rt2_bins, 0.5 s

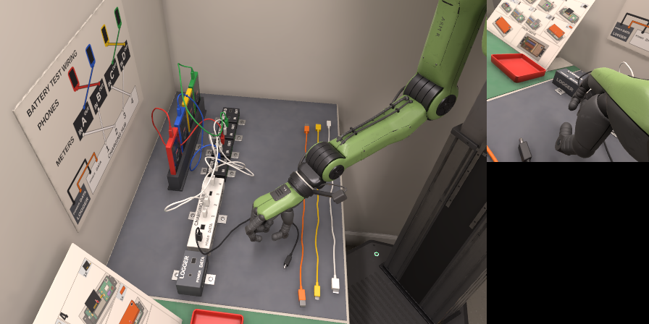R 498 -117 50, 31 20 -93, 94 -21 27, 12, tips 17 28 107, 17 66 108, 6 44 74, -10 40 66. Base. Camera 775 288 824, -33 -60 -73, -88 48 0

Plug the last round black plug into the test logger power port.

0 102 152 111 193 160 84 222 128 128 128 128 128 128 128 128 128 128 128 128 128 128 128
